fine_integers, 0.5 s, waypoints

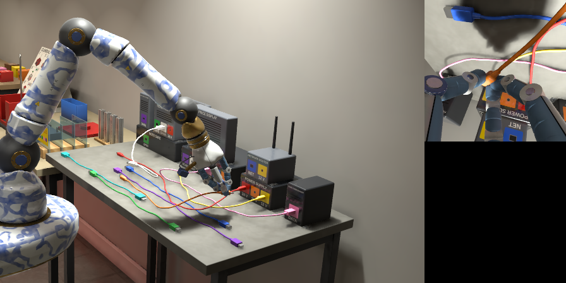R 539 -260 79, 43 -23 -87, 46 89 -1, 4, tips 0 -21 145, 2 1 146, -7 1 149. Base. Camera -424 -1419 653, 59 75 -28, 80 -60 6
53924,-26000,7891,6159,25733,-1752,367,0,-2059,14477,165,90,14565,-702,53,14880,0,0,0

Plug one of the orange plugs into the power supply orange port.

58611,-24169,7971,1253,26324,-478,4868,0,872,12656,-3365,-2002,10550,3694,-2164,10173,-3,-4,-3
